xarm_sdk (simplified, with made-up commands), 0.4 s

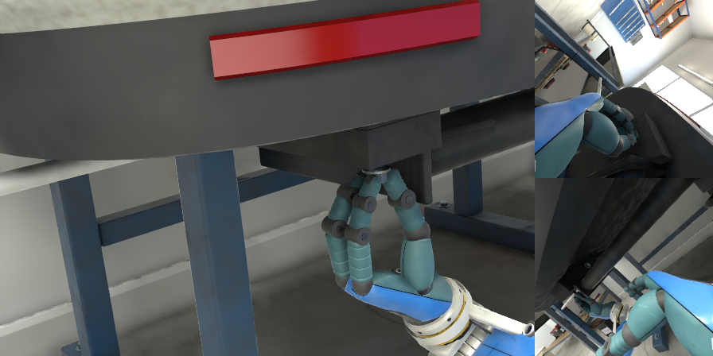R 346 46 98, 12 99 1, 99 -12 0, 96, tips 15 -12 123, 21 106 124, 4 106 125. L 452 244 178, 0 1 100, -21 -98 1, 5, tips 17 -36 123, 24 -58 124, 6 -55 123. Base. Camera 8 667 363, 79 -56 -27, -60 -80 -11
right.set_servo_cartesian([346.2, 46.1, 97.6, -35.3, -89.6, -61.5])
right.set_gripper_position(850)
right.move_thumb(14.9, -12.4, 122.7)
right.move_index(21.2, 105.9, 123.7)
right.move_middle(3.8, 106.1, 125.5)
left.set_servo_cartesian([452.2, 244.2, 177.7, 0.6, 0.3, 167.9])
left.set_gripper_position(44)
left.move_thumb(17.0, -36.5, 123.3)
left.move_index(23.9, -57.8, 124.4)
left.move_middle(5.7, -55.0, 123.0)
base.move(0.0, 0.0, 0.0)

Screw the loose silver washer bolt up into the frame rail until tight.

right.set_servo_cartesian([346.3, 46.2, 97.5, -41.0, -89.7, -55.8])
right.move_index(21.2, 106.3, 124.8)
left.set_servo_cartesian([453.7, 247.4, 177.2, 0.1, 0.0, 154.2])
left.set_gripper_position(98)
left.move_thumb(17.2, -33.3, 122.7)
left.move_index(23.9, -62.0, 124.5)
left.move_middle(5.7, -59.0, 122.8)
base.move(0.0, -0.1, 0.0)
